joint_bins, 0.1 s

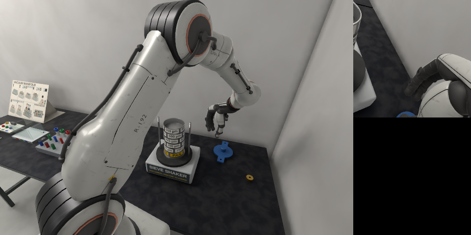R joints 20 35 90 32 57 -110, 694 -86 190, -2 1 -100, 70 72 0, 40, tips 22 37 176, 33 97 178, 9 98 178, -14 58 92, -31 56 83. Torso joints 583. Base. Camera -13 -227 671, 77 39 -50, 45 -89 0

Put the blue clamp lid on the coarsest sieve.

130 145 108 123 138 119 85 128 128 128 128 128 128 128 128 128 128 128 128 128 128 128 128 128 128 128
